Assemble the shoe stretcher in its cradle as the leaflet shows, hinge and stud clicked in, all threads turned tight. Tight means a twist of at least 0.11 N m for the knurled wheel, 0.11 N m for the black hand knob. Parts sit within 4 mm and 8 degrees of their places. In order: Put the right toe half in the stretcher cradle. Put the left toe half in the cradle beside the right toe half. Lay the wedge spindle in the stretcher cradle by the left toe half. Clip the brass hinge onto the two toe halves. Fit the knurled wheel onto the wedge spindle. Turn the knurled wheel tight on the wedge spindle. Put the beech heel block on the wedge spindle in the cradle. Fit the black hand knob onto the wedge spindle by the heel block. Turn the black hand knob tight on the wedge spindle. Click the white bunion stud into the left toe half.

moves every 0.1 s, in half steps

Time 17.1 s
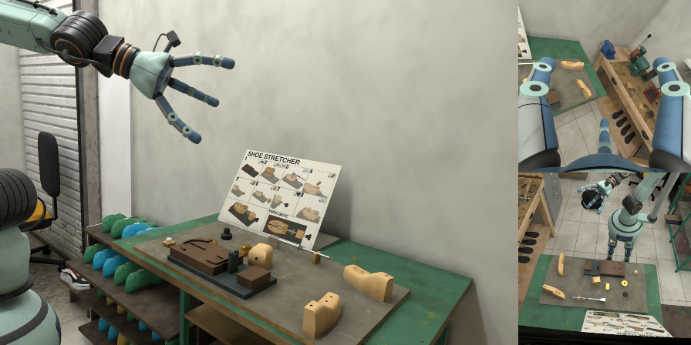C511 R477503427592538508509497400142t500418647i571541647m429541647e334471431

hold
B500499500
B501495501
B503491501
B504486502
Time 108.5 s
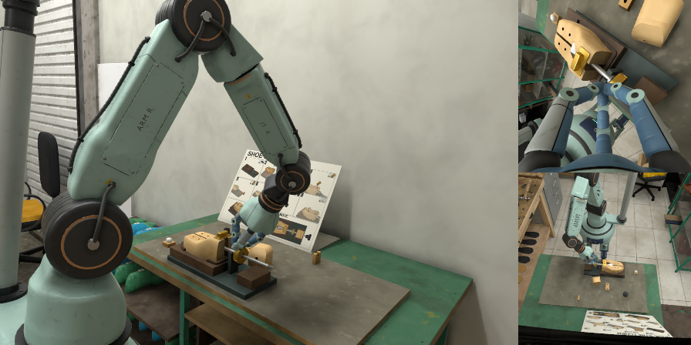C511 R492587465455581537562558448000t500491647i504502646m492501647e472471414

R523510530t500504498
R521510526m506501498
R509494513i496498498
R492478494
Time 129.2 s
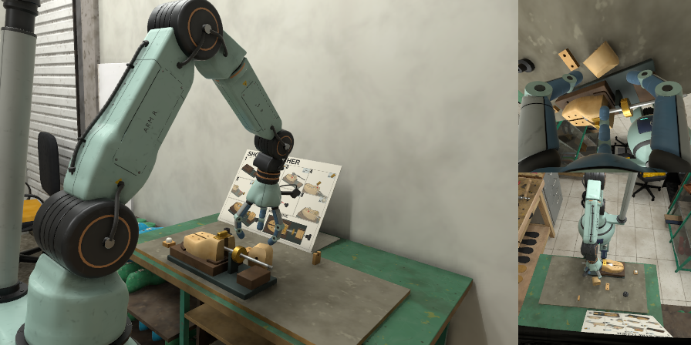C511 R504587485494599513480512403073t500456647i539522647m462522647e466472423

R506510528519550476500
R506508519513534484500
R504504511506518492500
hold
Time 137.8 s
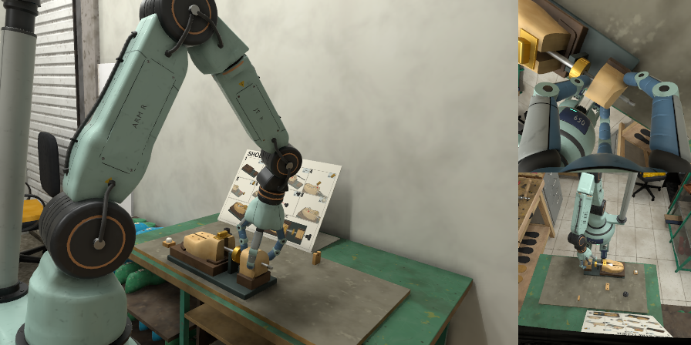C511 R502592459482597515575523438060t500467646i535520647m466520647e465468413

Rt500495500i501501500
Rt500496500i498499500m501499500
Rt500496500i498499500m501499500
hold
Rt500496501
hold
Rt500496501
R500498500t500495501
R500486500
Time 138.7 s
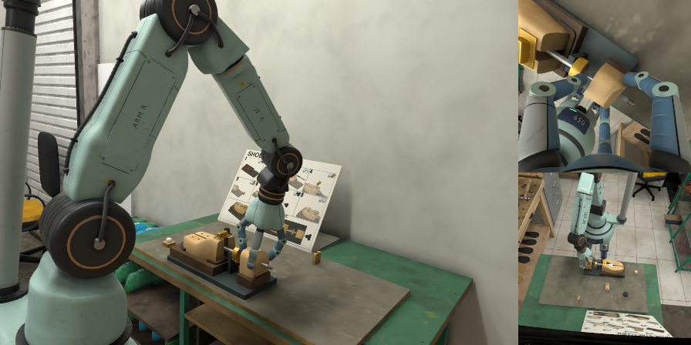C511 R502591458482597515575523438061t500463646i534520647m466520647e465468413

R499470502t500504501i495497500m505497500
R496454512502490496500t500512500i490494500m510494500
R492446525505476494500i490494500m510494500
R483458552510452489500t500503499i498498500m502499500
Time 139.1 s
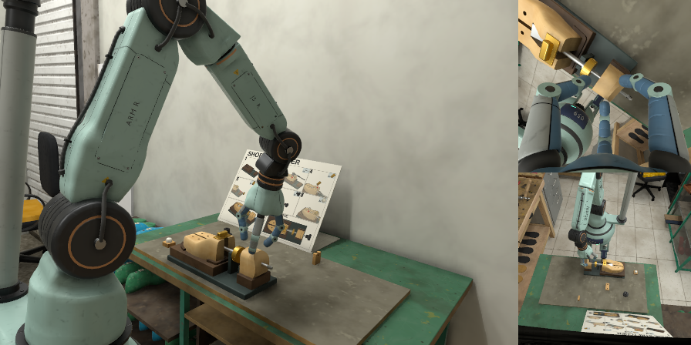C511 R501582461483597515580522445044t500471647i526516647m474515647e460466410

R478478576518430482500t500506498i493496498m507496498
R475492586524420474500t500502499i498499499m502499499
R474498583530422468500t500507499i493496498m508495498
R473504580530422466500t500508497i490494496m510494496
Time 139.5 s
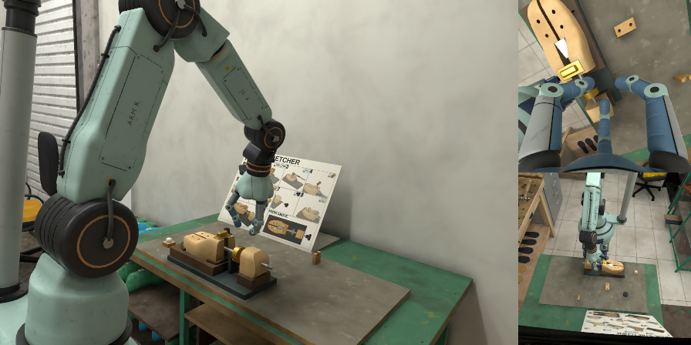C511 R496579479491597523600509500035t500475646i522513645m478513645e457466412

R474508583528420467500t500499500i500499500m500499500
R475512590521418466500t500502499i496498499m504498499
R474516592513418469500t500496503i505503503m495503503
R471520593504416473500
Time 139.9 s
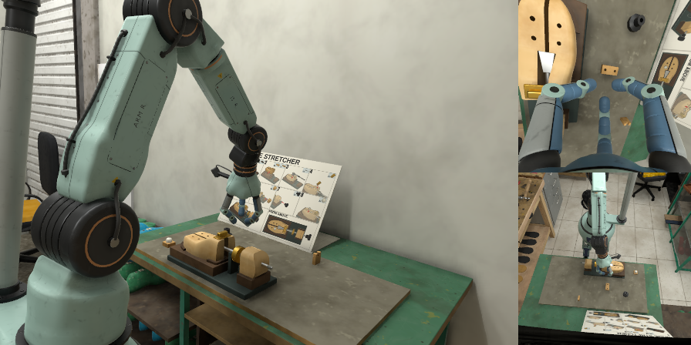C511 R491582498496594534580482557026t500478645i518510644m483510644e458469420

R472524596497414474500
R472528596491414478500
R470532595488416483500
R471538589493420483500
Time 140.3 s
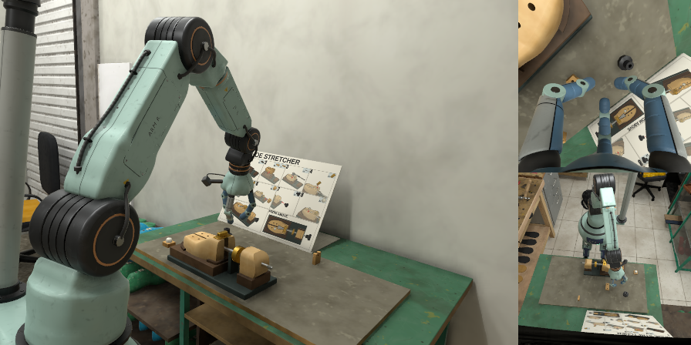C511 R486586517493596526531478592033t500475647i521512646m479512646e462479438

R473542580500426482500
R479534561504442484500
R487524540505460489500
R495512520504480496500
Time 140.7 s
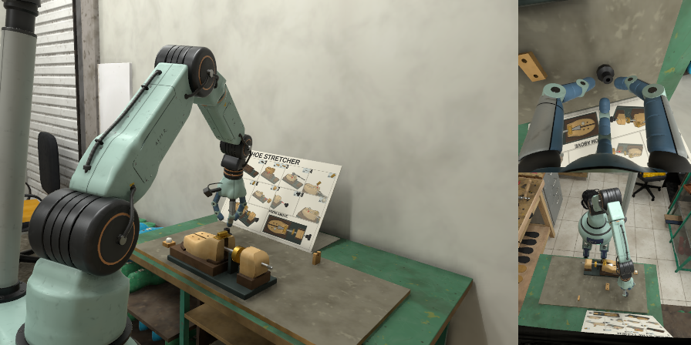C511 R480595533493598521477478595033t500475647i522512646m479512646e462489450

hold
hold
hold
R498514504501500498500
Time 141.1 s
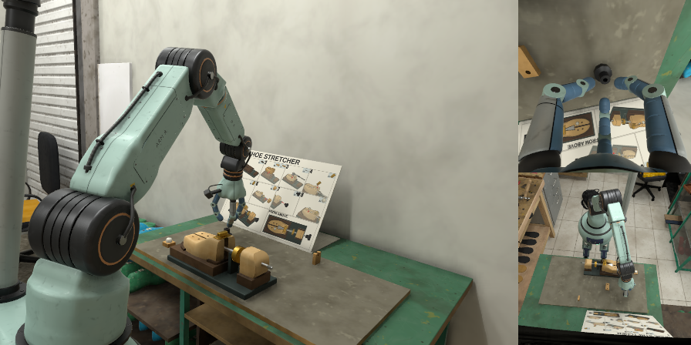C511 R480595534493597522475477594033t500475647i522512646m479512646e462489451

R496528507
R496530507
R499526506500500500500
R500526504
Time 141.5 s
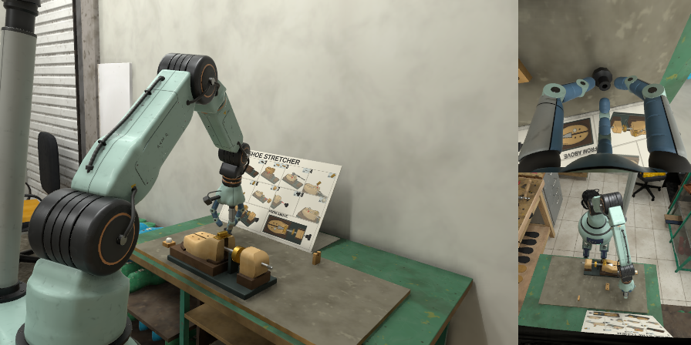C511 R480601536494597522474478594033t500475647i522512646m479512646e462492454

R498522504
R499514502
hold
hold
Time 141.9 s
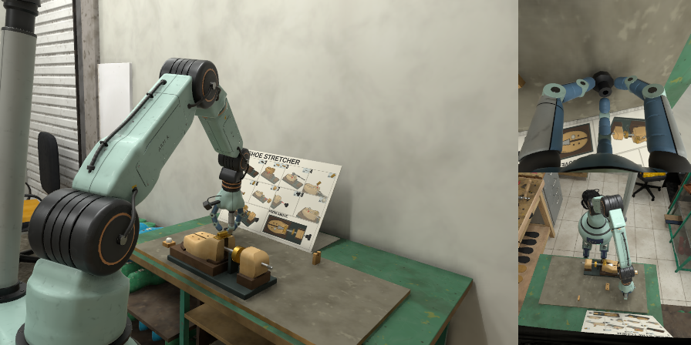C511 R480604536494597522474478594033t500475647i522512646m479512646e463494455

R500498500t500506499i496498500m504498500
hold
Rt500505500i496498500m504498500
Rt500504500i496498500m504498500
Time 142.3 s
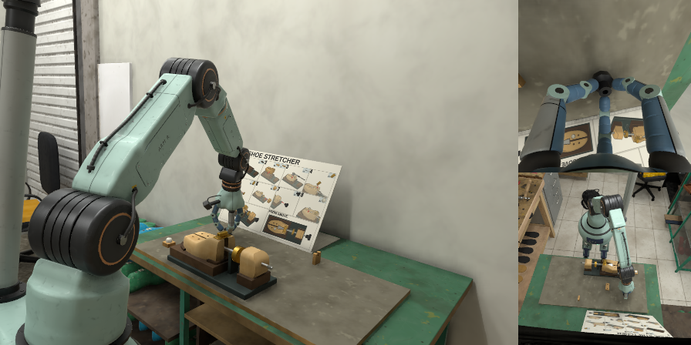C511 R480604536494597522474478594024t500481646i518511646m483510646e463494455

Rt500504500i496498500m504498500
Rt500505500i496498500m504498500
Rt500504500i496497500m504497500
Rt500499500i500499500m504497500
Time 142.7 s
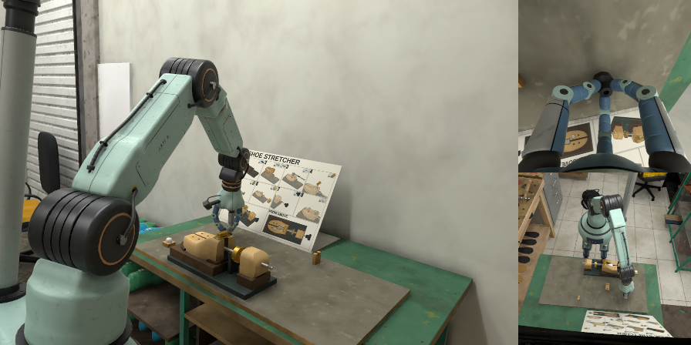C511 R480604536494597522474478594017t500485647i515509647m486508647e463494455

Rt500502498i497497498m503498498
Rt500506497i492495496m507496496
Rt500508497i491495496
Ri492496496
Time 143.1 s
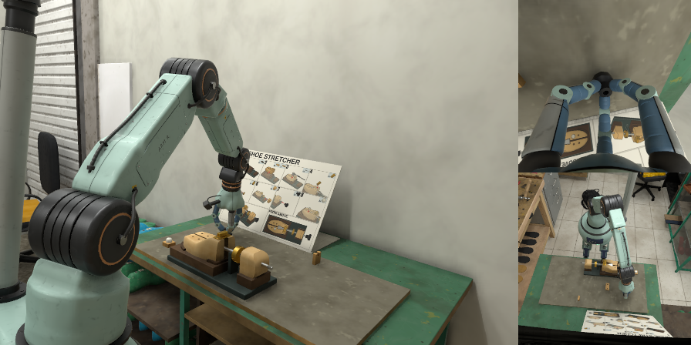C511 R480604536494597522474478594015t500485646i514508646m487508646e463494455

hold
Rm507496496
hold
hold
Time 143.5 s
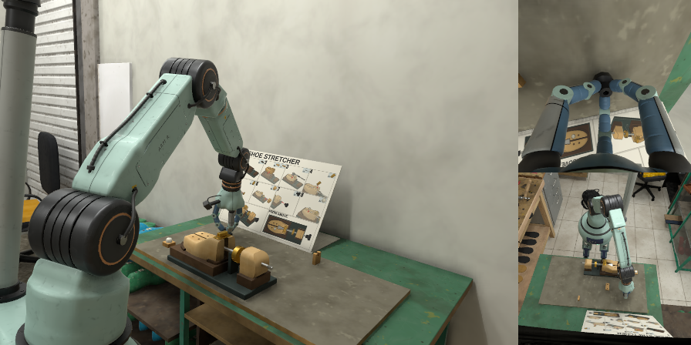C511 R480604536494597522474478594015t500485646i514509646m487508646e463494455

R497486501498496495500
R497474501496490487500
R493476501491480473500
R488484501488474461500
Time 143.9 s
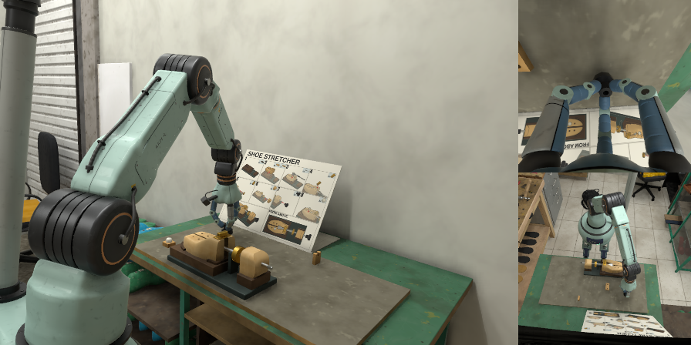C511 R479600536506598517461487591015t500485646i514508646m487508646e459492455

R487490503486472457500i492495496m508495496
R487494503483470458500t500507496i491495495m509495495
R489496504481470457500t500508496i490494495m510494495
R489498504477470457500
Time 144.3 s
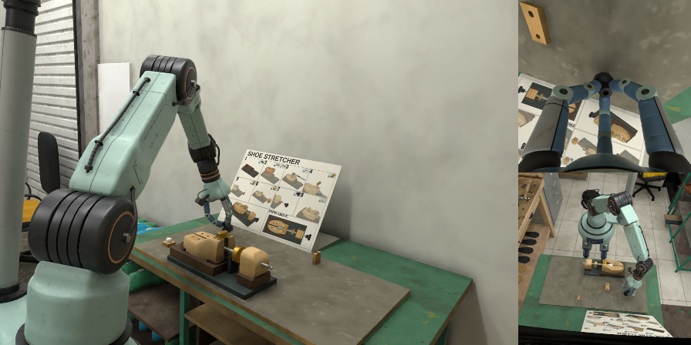C511 R477598536534594509442514580015t500486646i514508646m487508646e451493458

R489500504474472458500
R489502504473474460500
R487504503470476461500
R487506503468476462500
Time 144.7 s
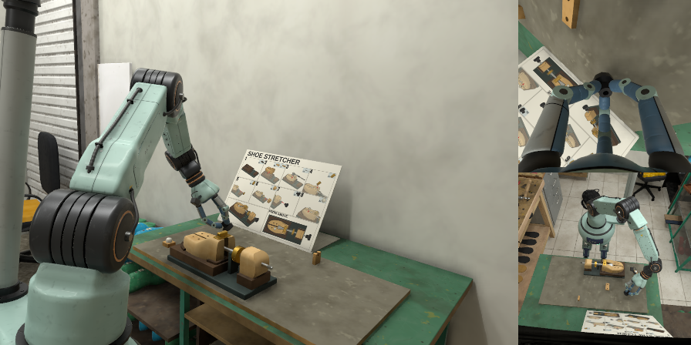C511 R476598537557582500436544563015t500486646i514508646m487507646e443500465

R490508502467478463500
R491510500464480464500
R491512500462482465500
R490514502462484465500
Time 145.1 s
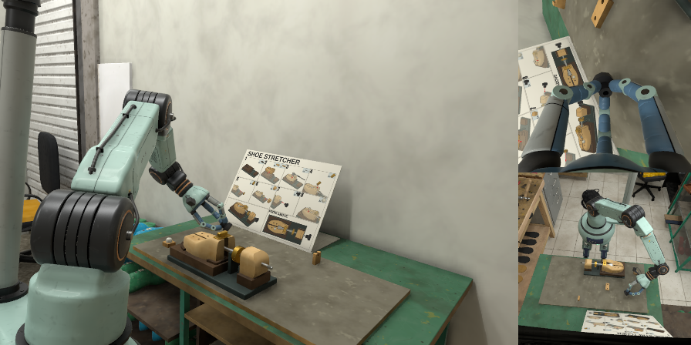C511 R475600537579560489446577534015t500486646i514508646m487507646e435512472

R490518502461486467500
R491520500463488470500
R496524500473492478500
R498522499484496487500
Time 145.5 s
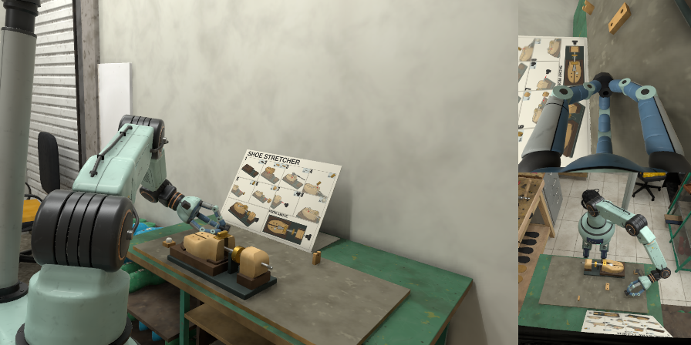C511 R473604537589541483460591510015t500486646i514508646m487507646e430527478

R498514499t500505498i493497497m507496497
R500504500499500497500
hold
R500500500i494496497m508496496
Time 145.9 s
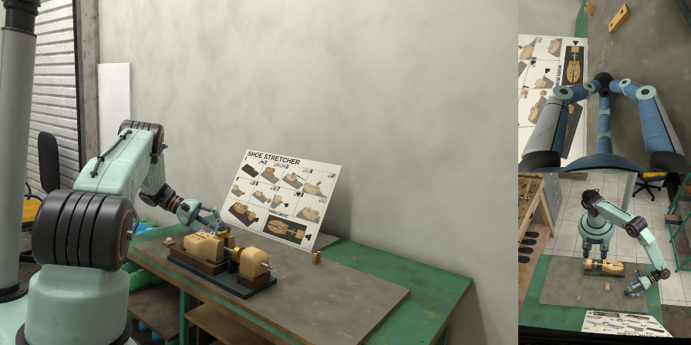C511 R473605537590539483461592508015t500485646i514509646m486507646e429530479

R500502500
R500504500
R500506500t500504498i495497498m506497497
R500506500t500501499i498499499m502499499
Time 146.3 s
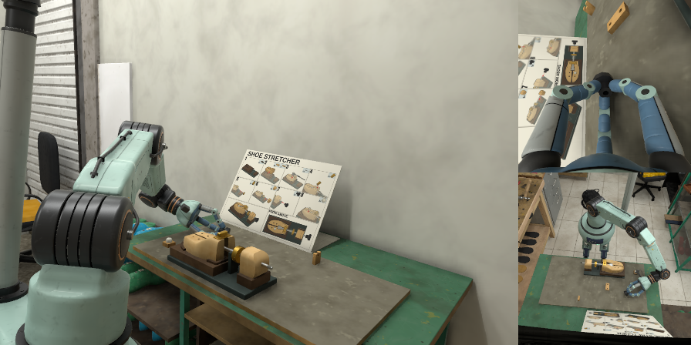C511 R473606537590539483461592508015t500485646i514508646m486508646e429531479

Rt500499500i501501500m499501500
Rt500497500i503502500m497502500
Rt500495500i504503500m496502500
Rt500493500i505503500m495503500
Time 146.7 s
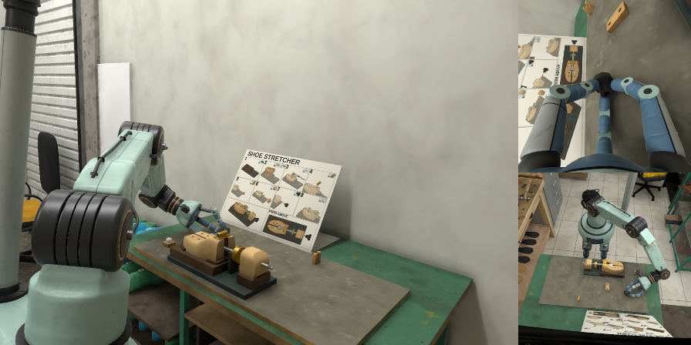C511 R473606537590539483461592508023t500481646i517511646m483509646e429531479

Rt500495500i503501500
hold
hold
hold
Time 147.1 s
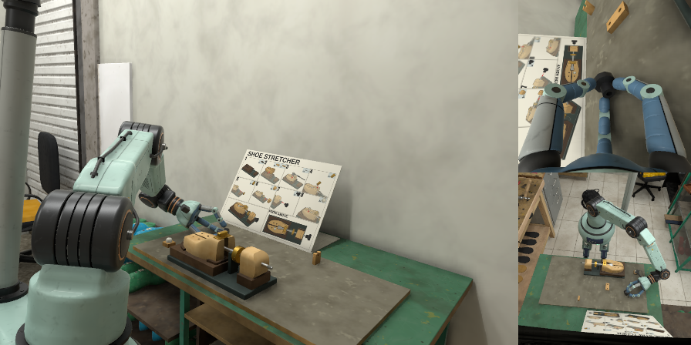C511 R473606537590539483461592508030t500477646i520511646m480511646e429531479

hold
hold
R486490502
R475480505504502502500t500494500i505503500m495503500
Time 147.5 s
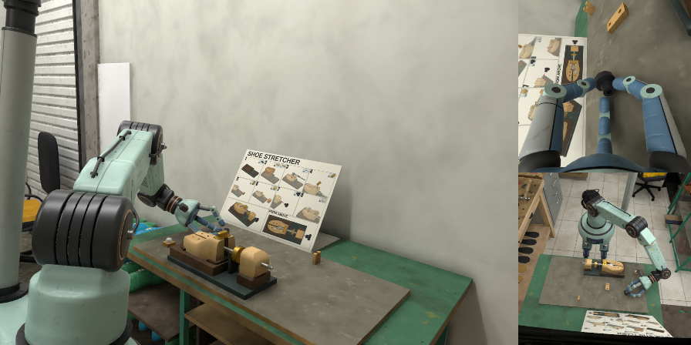C511 R471604538590540483461592509030t500477646i520511646m480511646e428531479

R482482504520510510500
R495488502535518520500i505503500
R504490500542524523500
R510490498547528526500
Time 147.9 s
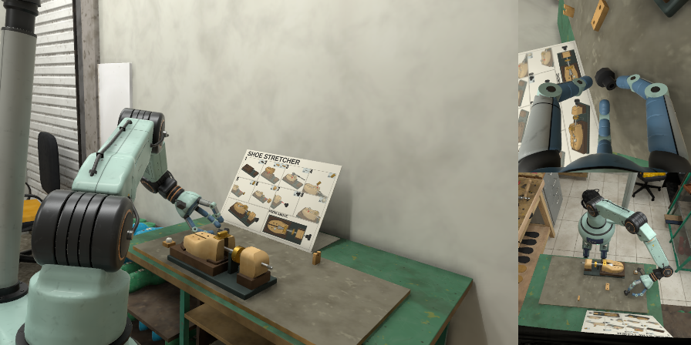C511 R470602538581556483453580538041t500471646i525514646m475514646e430523476

R512492499547532526500
R512490499545534527500
R512492499542536528500
R512490499539540529500
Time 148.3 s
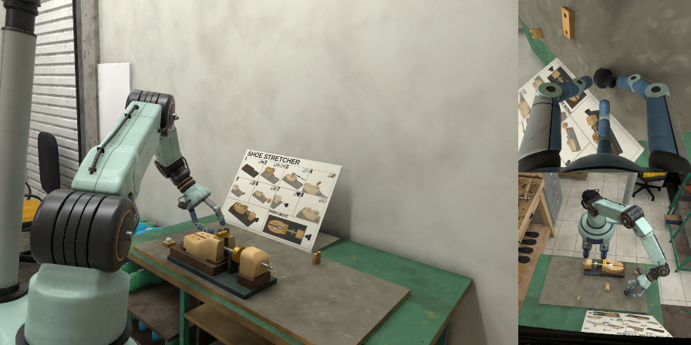C511 R472601538566573486454555570042t500471646i525515646m475514646e437512472

R513492497538542530500
R513492497537544530500
R513492497532546530500
R513492497528546530500
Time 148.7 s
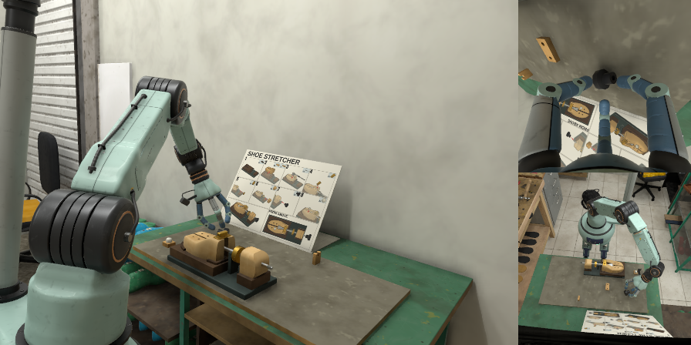C511 R474600537542590491478520595042t500471646i525515646m475514646e445504467

R513494497525548530500
R513494497522548531500
R514494498520550532500
R513494497517552533500
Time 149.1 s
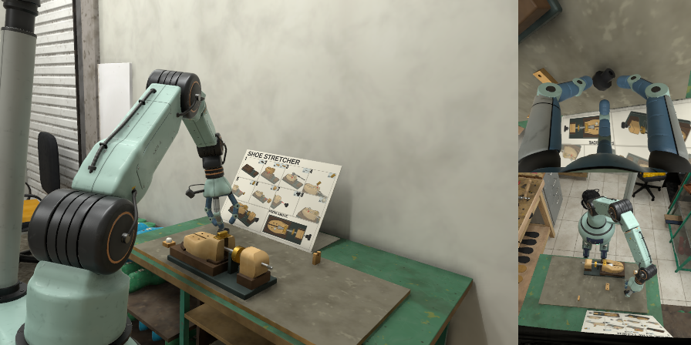C511 R476599537517598495513503599042t500471646i525515646m475514646e453500463

R513494497514552534500
R513494497510552534500
R513496497505550534500
R511496496504550533500
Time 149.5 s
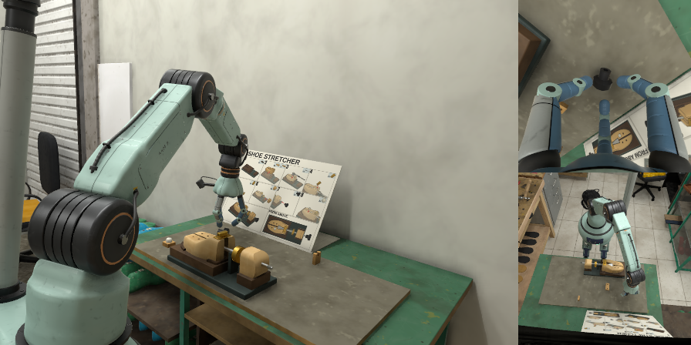C511 R478598536491600501550504586042t500471646i525515646m475514646e461500460

R510498498501542530500
R508498497500530522500
R503500499501516512500
hold
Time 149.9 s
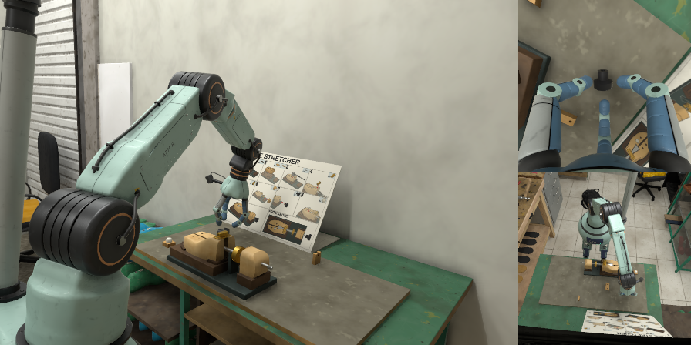C511 R478597536478597505565511575042t500471646i525515646m475514646e466501459

R500500500
hold
R501502498
R502516496498502499500
R503530495498504499500
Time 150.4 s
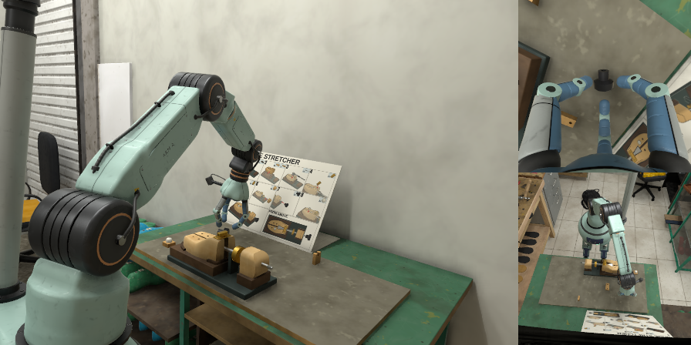C511 R479598536478597504565511575042t500471646i525515646m475514646e466501459

R501534494
R499528497
R496526500
R495524502
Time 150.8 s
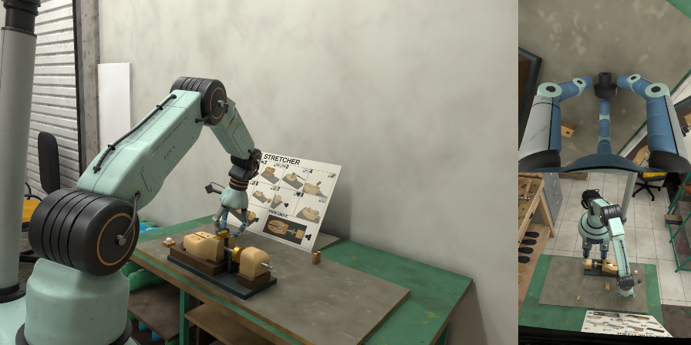C511 R478606535478598504566512574042t500471646i525515646m475514646e467503461

R496514500
R498504499
R500500500
Rt500504500i496498500m504498500
hold
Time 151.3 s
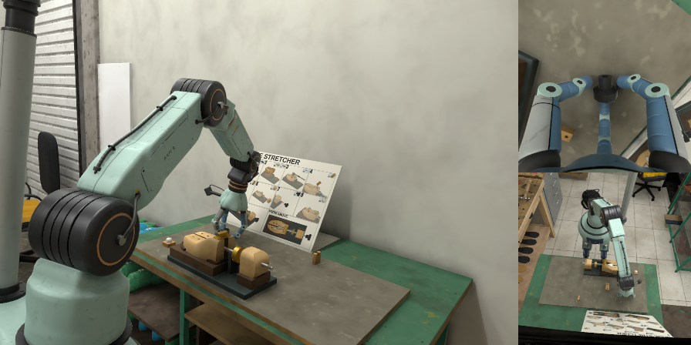C511 R478607535478598504566511574041t500472646i525514646m476514646e467504461

Rt500504500i496498500m504498500
Rt500504500i496498500m504498500
Rt500504500i496498500m504498500
Rt500504500i496498500m504498500
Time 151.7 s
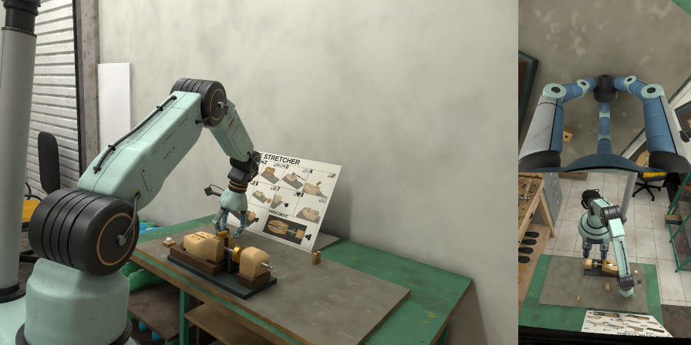C511 R478607535478598504566511574030t500477646i520512647m481511646e467504461

Rt500504500i496497500m504498500
Rt500504500i496497500m504498500
Rt500504500i498499500m504497500
Rt500502499i496498498m503498498
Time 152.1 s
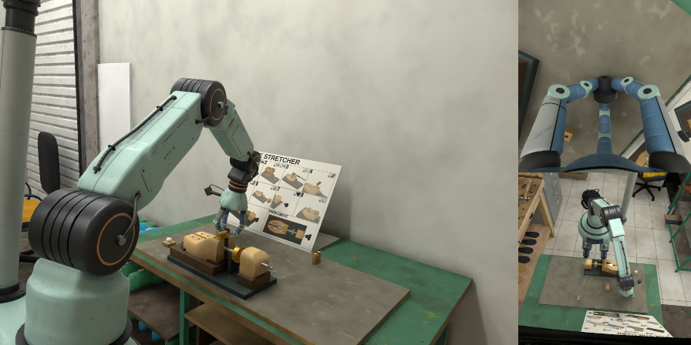C511 R478607535478598504566511574023t500481647i518510647m484510647e467504461

Rt500505497i492496496m507496496
Ri492495496
hold
hold
Ri493496497
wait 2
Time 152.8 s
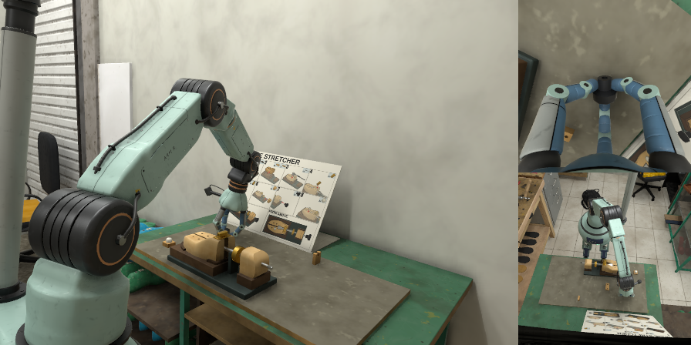C511 R478607535478598504566511574022t500481646i517509646m484509646e467504461

R501482498
R504462493500502500500
R513450475500504500500
R522446455498506499500
